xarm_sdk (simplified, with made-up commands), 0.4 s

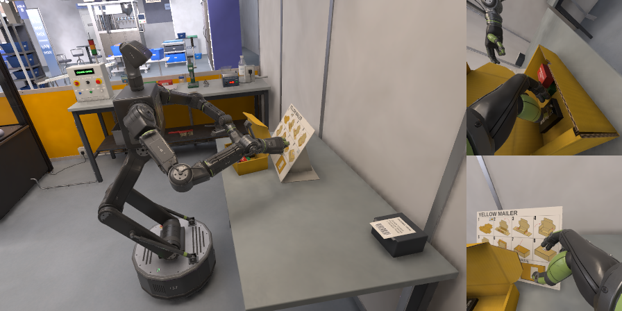R 621 -229 965, 29 69 -66, 95 -18 24, 60, tips 15 9 124, 24 84 125, 7 84 126, -10 40 66, -22 39 60. L 504 29 816, 38 -14 -92, -8 98 -18, 13, tips 14 -33 124, 24 -61 125, 6 -61 125, -10 -40 66, -22 -39 60. Base. Camera 286 -1303 1530, 11 88 -47, 98 -16 -8
right.set_servo_cartesian([620.9, -228.6, 964.8, 160.0, -45.7, 94.0])
right.set_gripper_position(536)
right.move_thumb(14.9, 8.9, 124.2)
right.move_index(23.7, 84.4, 125.4)
right.move_middle(6.7, 84.4, 125.8)
right.move_ring(-9.9, 40.1, 66.2)
right.move_little(-21.6, 39.2, 59.7)
left.set_servo_cartesian([503.5, 28.9, 816.1, -168.7, 20.9, -171.1])
left.set_gripper_position(115)
left.move_thumb(14.0, -33.2, 124.2)
left.move_index(23.6, -61.0, 125.3)
left.move_middle(6.1, -61.2, 125.1)
left.move_ring(-9.8, -40.3, 65.9)
left.move_little(-21.5, -39.1, 59.6)
base.move(0.0, 0.0, 0.0)

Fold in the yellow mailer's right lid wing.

right.set_servo_cartesian([641.1, -221.3, 959.5, 160.7, -45.5, 93.5])
right.set_gripper_position(534)
right.move_thumb(15.0, 9.0, 124.3)
right.move_middle(6.8, 84.2, 125.8)
right.move_ring(-10.0, 40.1, 66.6)
right.move_little(-21.2, 38.7, 58.9)
left.set_servo_cartesian([498.3, 29.8, 801.2, -168.9, 19.6, -171.1])
left.set_gripper_position(192)
left.move_thumb(27.1, -24.4, 125.5)
left.move_index(23.7, -61.7, 125.3)
left.move_middle(6.0, -61.3, 125.1)
left.move_ring(-10.3, -40.3, 66.0)
left.move_little(-21.3, -39.4, 59.6)
base.move(0.1, 0.0, 0.0)
